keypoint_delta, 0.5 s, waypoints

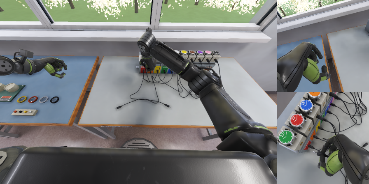R 38 414 492, -47 81 35, 88 48 6, 1, tips 17 34 107, 20 55 109, 6 45 62, -10 43 55, -22 42 50. L -403 367 383, 40 90 14, 16 8 -98, 13, tips 17 -27 107, 17 -67 108, 6 -44 74, -10 -40 66, -21 -39 59. Base. Head 1 56. Camera 560, 0 83 56, 100 0 0

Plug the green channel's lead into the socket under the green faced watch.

R498505516508500511500496508t502506497i501490494m500500501r500500500l500500500 L500500501499500503501501495t499500500i500500500m500500500r500500500l500500500 B500500500
